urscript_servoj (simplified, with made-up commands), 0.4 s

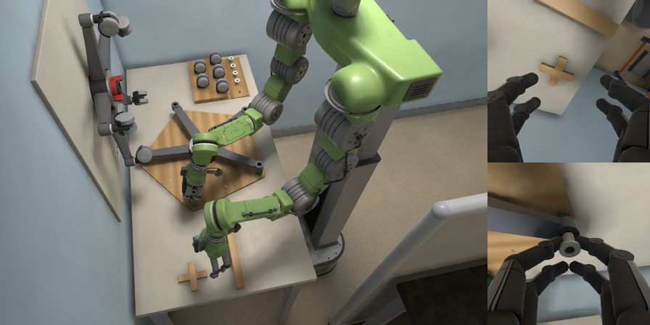R joints -31 -8 37 81 138 111 89, 496 20 85, 32 7 -94, 8 99 10, 11, tips 19 -13 146, 18 15 147, -18 8 144, -18 -8 144. L joints 14 -4 29 100 119 148 33, 482 301 139, 19 6 -98, -30 95 0, 78, tips 18 47 146, 18 -47 147, -18 -47 146, -18 47 147. Torso joints 766. Base. Camera 499 719 1259, -16 -54 -82, -96 28 1
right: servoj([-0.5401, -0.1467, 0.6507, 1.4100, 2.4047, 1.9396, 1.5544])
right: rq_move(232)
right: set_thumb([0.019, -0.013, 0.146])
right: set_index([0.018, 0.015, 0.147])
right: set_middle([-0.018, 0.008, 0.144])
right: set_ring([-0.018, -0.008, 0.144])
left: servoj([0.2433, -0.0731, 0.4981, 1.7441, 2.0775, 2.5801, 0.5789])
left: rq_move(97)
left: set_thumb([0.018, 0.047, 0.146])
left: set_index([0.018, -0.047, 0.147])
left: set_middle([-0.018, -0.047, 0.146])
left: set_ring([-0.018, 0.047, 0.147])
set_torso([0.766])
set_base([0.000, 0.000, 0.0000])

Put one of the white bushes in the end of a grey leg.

right: servoj([-0.5379, -0.1250, 0.6636, 1.3780, 2.3801, 1.9900, 1.5231])
right: rq_move(255)
right: set_thumb([0.019, -0.009, 0.144])
right: set_index([0.018, 0.009, 0.145])
right: set_ring([-0.018, -0.009, 0.144])
left: rq_move(96)
left: set_thumb([0.018, 0.048, 0.146])
left: set_index([0.018, -0.048, 0.147])
set_base([0.000, 0.000, 0.0002])
